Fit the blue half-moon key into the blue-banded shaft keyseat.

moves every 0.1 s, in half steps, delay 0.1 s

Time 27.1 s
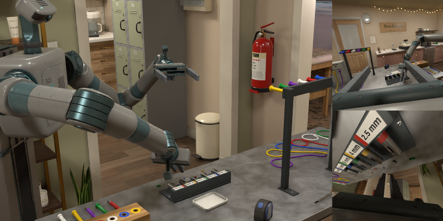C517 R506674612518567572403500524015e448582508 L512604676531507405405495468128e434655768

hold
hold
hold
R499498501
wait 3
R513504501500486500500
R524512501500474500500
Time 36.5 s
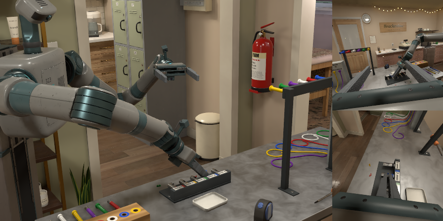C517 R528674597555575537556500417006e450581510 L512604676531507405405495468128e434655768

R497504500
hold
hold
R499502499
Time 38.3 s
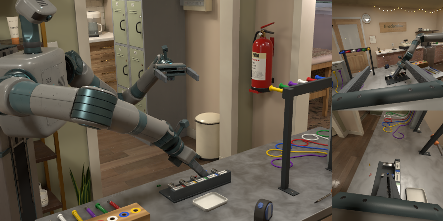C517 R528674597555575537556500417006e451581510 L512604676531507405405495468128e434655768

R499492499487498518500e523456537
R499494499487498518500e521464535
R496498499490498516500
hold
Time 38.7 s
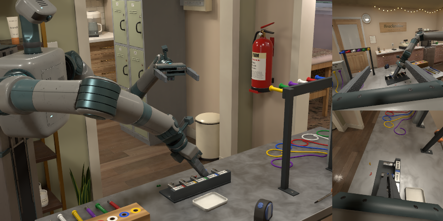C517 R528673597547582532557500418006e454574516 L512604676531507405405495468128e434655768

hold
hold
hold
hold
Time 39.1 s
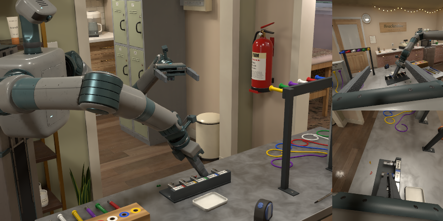C517 R528673597544584531557500418006e454573517 L512604676531507405405495468128e434655768

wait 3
R497500500
hold
R497502500
R499502499
hold
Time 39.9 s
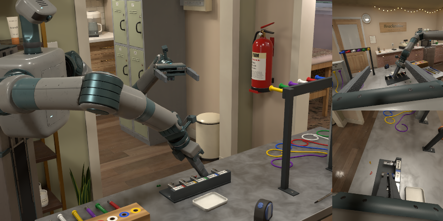C517 R528674597544584531557500418006e455574517 L512604676531507405405495468128e434655768

hold
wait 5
R496500499
hold
hold
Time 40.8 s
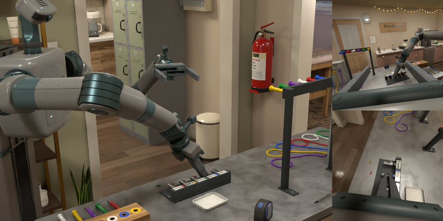C517 R528674597544584531557500418006e455574517 L512604676531507405405495468128e434655768

R499500499
hold
hold
R499500499500500500512
hold
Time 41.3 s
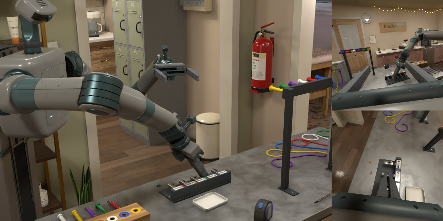C517 R528674597544584531557500418007e455574517 L512604676531507405405495468128e434655768

hold
hold
hold
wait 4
R501494499493502510500e510494516
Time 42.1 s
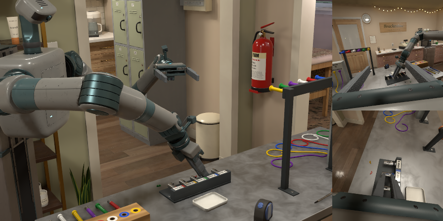C517 R528674597544584531557500418017e455574517 L512604676531507405405495468128e434655768

R501486501486502520500e521486535
R503480506480502528500e530478552
R500480508479500530500e535474567
R500482508477500531500
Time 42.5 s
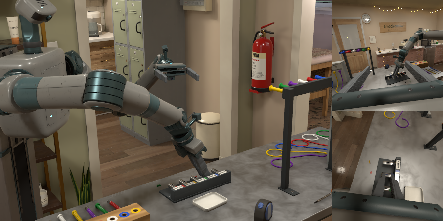C517 R529672597535591523556500417018e459571524 L512604676531507405405495468128e434655768

R500486506477500531500
R501490507479502533500
R501492507482502530482
R500496506487500521500
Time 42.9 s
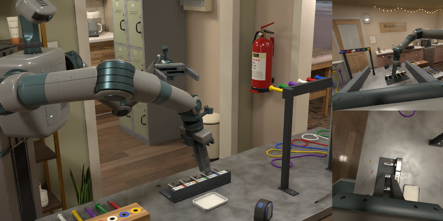C517 R529670599517598511556500417018e465569536 L512604676531507405405495468128e434655768

hold
R497502497
R497504497
R497508497
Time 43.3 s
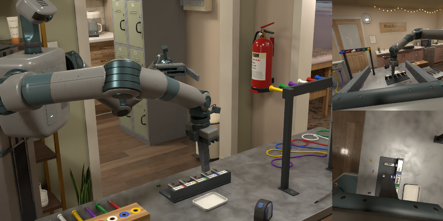C517 R529670599510599507556500417000e466570540 L512604676531507405405495468128e434655768

R499510499
R499512499
R499512499
R499512499
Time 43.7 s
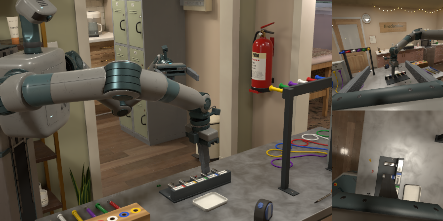C517 R530672599510599507556500417000e466571540 L512604676531507405405495468128e434655768

R497514497
R497518497
R497522497
hold
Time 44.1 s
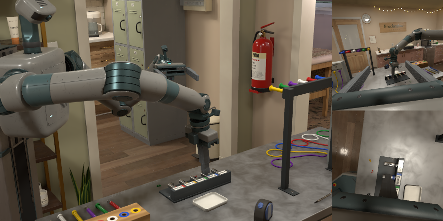C517 R530673599511599507556500417000e467572540 L512603676531507405405495468128e434655768

R497524497
hold
hold
R497514497
R497506497499500501521
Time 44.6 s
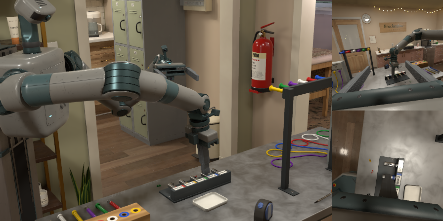C517 R530673599511599507556500417000e467572540 L512603676531507405405495468128e435655768

R497498497
R497492497
R501492493
hold
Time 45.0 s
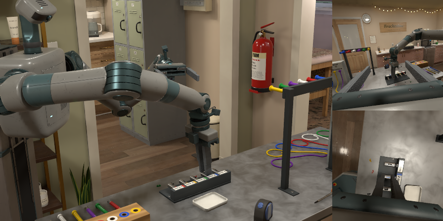C517 R530672599510599506556500417021e467571540 L512604676531507405405494468128e435655768

R496496499
R497502500
R497506500
R499508499
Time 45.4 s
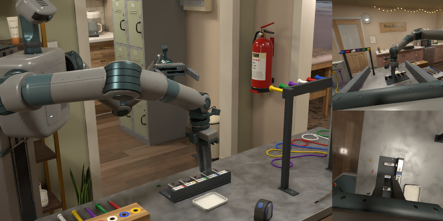C517 R529672599510599506556500417021e466571540 L512603676531507405405495468128e434655768

hold
hold
hold
R497500497500500500497
hold
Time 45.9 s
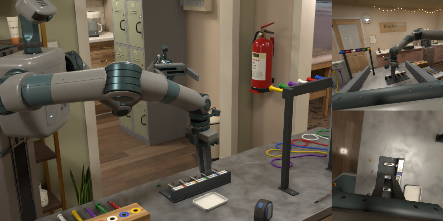C517 R530673599510599506556500417021e467572540 L512603676531507405405495468128e434655768

R499500499500500500497
hold
R497500500501500499497
hold
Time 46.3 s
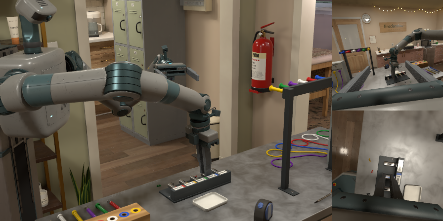C517 R529673599510599506556500417015e467572540 L512603676531507405405495468128e434655768

hold
R497500500500500500500
hold
hold
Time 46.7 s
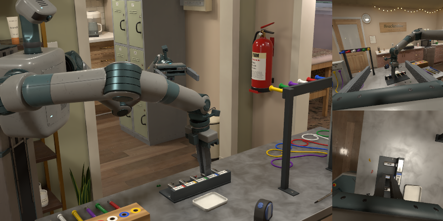C517 R530673599510599507556500417015e466572540 L512604676531507405405495468128e434655768

R497498500
R497496500500500500497
hold
hold
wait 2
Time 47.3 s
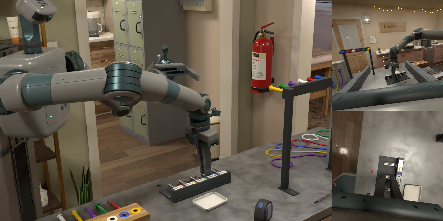C517 R529673599510599506556500417015e467571540 L512604676531507405405495468128e434655768

R499496499
R499496499
hold
R496498501
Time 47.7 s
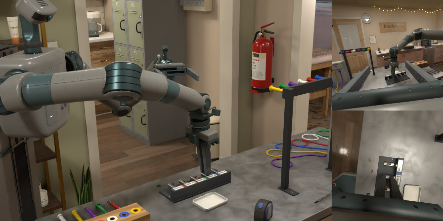C517 R530673599510599506556499417013e466571540 L512604676531507405405495468128e434655768

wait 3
R497498500
hold
R497498500500500500500
hold
hold
R496492499
R494488500503500500500
R494486500
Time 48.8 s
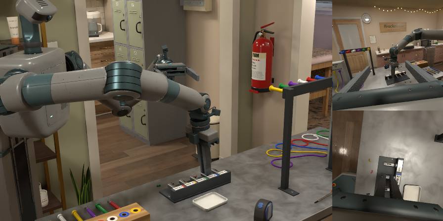C517 R530672599510599506556499417012e466571540 L512604676531507405405495468128e434655768

R496488499
hold
R499498499500500500488
hold
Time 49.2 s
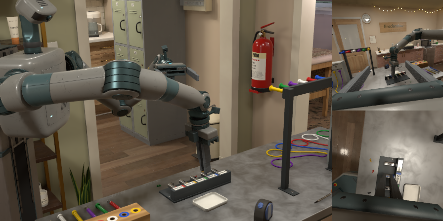C517 R529670599510599507556500417012e466570539 L512604676531507405405495468128e434655768

R496502499
R496504499
R496504499
R499506499
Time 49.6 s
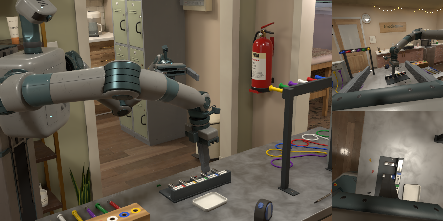C517 R529671599510599507556500417000e466571539 L512604676531507405405495468128e434655768

R499508499
R499510499
R499512499
R497514500
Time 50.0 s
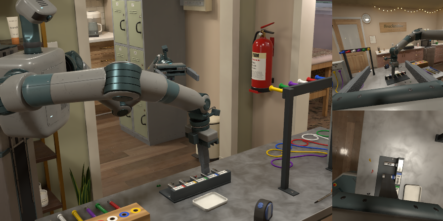C517 R529673599510599507556500417000e466572539 L512603676531507405405495468128e434655768

R497518500
R497522500
R497526497
R497530497
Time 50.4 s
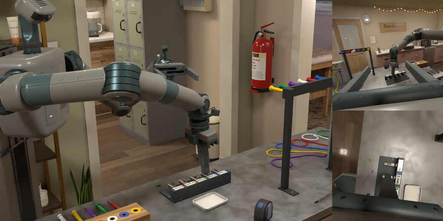C517 R529673599511599507556499417000e466572540 L512603676531507405405495468128e434655768

R497532497
R497534497
hold
hold
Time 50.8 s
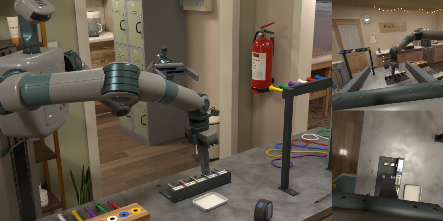C517 R529673599511599507556500417000e466572540 L511603676531507405405495468128e434655768

hold
R496524499
R496516499
R497508500
R497500500
R497496500
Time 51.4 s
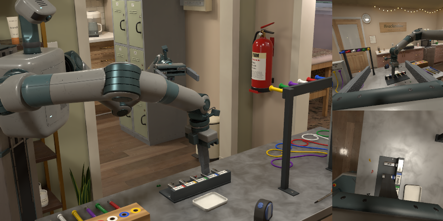C517 R529673599510599507556500417000e466572540 L512604676531507405405495468128e435655768

R497492500500500500521
R497490500
hold
hold
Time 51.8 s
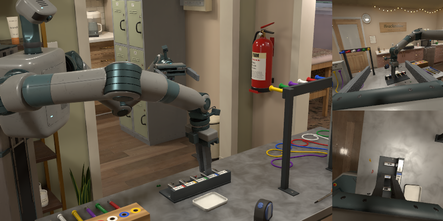C517 R529672599510599507556500417021e466571540 L512604676531507405405495468128e434655768

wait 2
R499500499
R499504499
R499506499
R497508497
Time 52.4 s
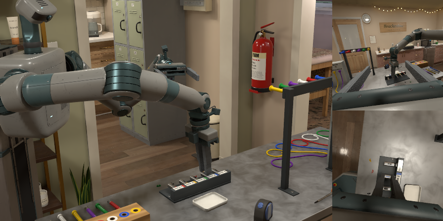C517 R529672599510599507556500417021e466572540 L512603676531507405405495468128e434655768

R497506497
hold
hold
hold
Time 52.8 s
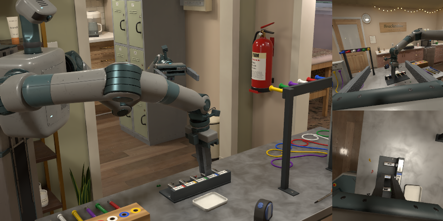C517 R529673599510599507556500417021e466572539 L512604676531507405405495468128e434655768

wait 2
R499500499500500500497
hold
R497500500500500500497
R497500500
R497500500500500500497
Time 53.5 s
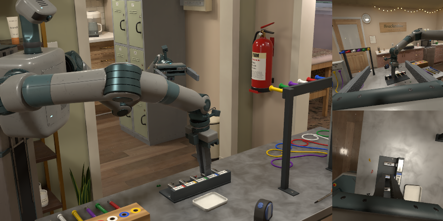C517 R529673599510599507556500417016e466572540 L512603676531507405405495468128e434655768

hold
R497500500500500500497
hold
hold
hold
R497498500
hold
R497496500
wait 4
R497496500
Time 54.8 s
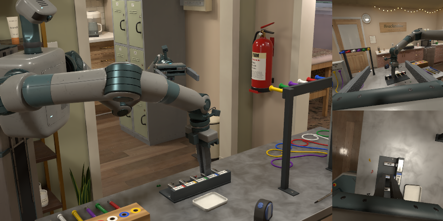C517 R529673599510599506556500417015e466572540 L512604676531507405405495468128e434655768

hold
hold
R497498497501500499497
hold
R499498496500500500503
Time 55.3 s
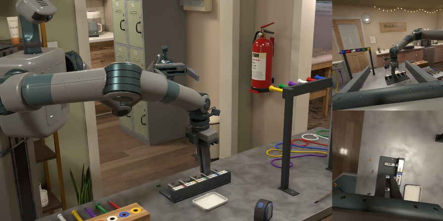C517 R529673599510599507556500417009e466572539 L512604676531507405405495468128e434655768

hold
hold
R497498500
R497492497501500499509
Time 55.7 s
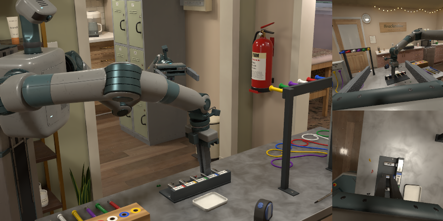C517 R529673599510599507556500417012e466572540 L512604676531507405405495468128e434655768

R496478496504500493500
R492458494508500489512
R483438489513500482500
R473426482516500479521
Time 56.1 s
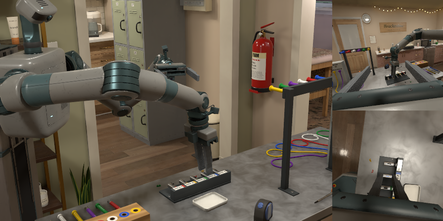C517 R529668599514599509556500417033e463568534 L512604676531507405405495468128e434655768

R463424474516500479500
R455430472516500479507
R449436466514500480500
R446444466513500482500e435468424
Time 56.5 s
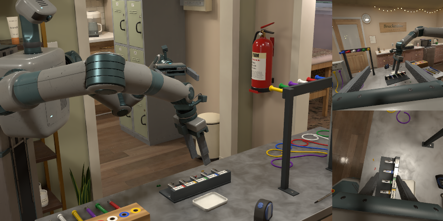C517 R524657595526595517556500417061e456561523 L512603676531507405405495468128e434655768

R452454469510500487500
R462468476508500492500
hold
hold
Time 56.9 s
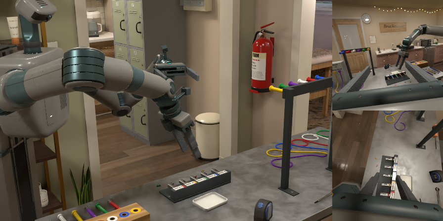C517 R515649590535591523556500417061e444556510 L512603676531507405405495468128e434655768

hold
R497498500
hold
hold
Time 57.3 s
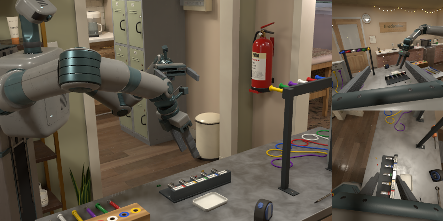C517 R515649590535591524556500417061e444556510 L512604676531507405405495468128e434655768

hold
hold
R499498499
hold
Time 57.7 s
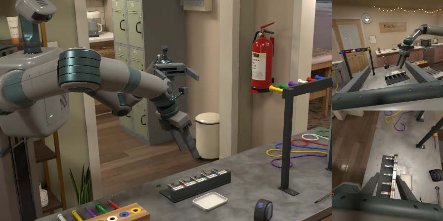C517 R515648590535591524556500417061e444556510 L512604676531507405405495468128e434655768

hold
hold
hold
hold
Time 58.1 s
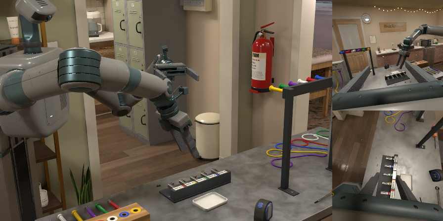C517 R515648590535591524556500417061e444556510 L512604676531507405405495468128e434655768

done
